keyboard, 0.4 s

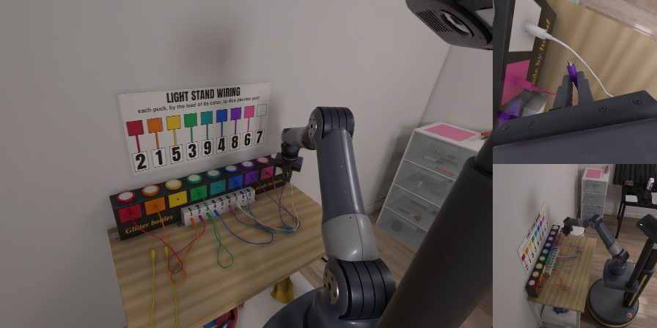R 211 592 947, 6 98 20, 94 1 -34, 12. Base. Camera 712, 3 49 87, 100 -5 0

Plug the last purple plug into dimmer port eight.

> a59 s46 q24 x11
